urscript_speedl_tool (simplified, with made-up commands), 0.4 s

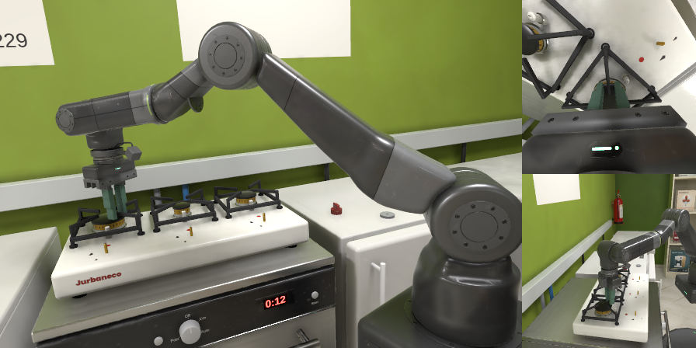R -356 246 760, -1 100 1, -41 0 -91, 20. Base. Camera 1215, -1 23 97, 100 7 0

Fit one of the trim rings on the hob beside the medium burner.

speedl(in_tool([0.004, -0.005, -0.067, 0.00, 0.00, 0.02]), a=5)
rq_move(209)
set_base([0.000, 0.000, 0.000])
